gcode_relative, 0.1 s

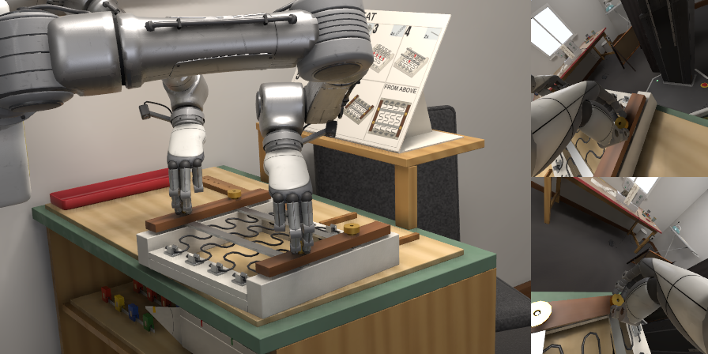R 528 -185 110, 0 0 -100, -55 -84 0, 19, tips 16 33 133, 26 67 135, 6 69 135, -11 43 68. L 500 137 109, 1 0 -100, 55 83 0, 19, tips 16 -33 134, 26 -68 135, 7 -69 135, -11 -43 68. Base. Camera -288 -1266 592, 55 79 -26, 81 -58 -5

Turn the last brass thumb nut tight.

T1 G91 G1 X1.2 Y-0.1 Z0.0 A0.6 B0.2 C-12.1 S3.3
T2 G91 G1 X0.0 Y0.0 Z0.0 A-0.1 B-0.1 C-11.9 S3.7
T2 M100 (thumb) 1.0 -3.0 -2.0
T2 M100 (index) -0.1 1.1 -1.0
T2 M100 (middle) -0.1 1.8 -0.7
